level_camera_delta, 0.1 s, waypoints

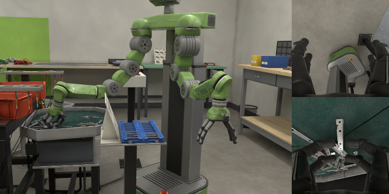R -551 494 1632, -31 92 23, -59 0 -81, 17, tips 18 -16 130, 18 17 131, -18 17 131, -18 -17 131. L 315 400 1163, 0 100 0, -99 0 -10, 126, tips 18 74 147, 18 -74 147, -18 -74 147, -18 74 147. Base. Camera 514, 0 18 98, 100 -2 0

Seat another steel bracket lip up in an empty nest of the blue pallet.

R499511501500498500494t500502500i500495500m500495500r500505500 L500500500501501500500 B500500500
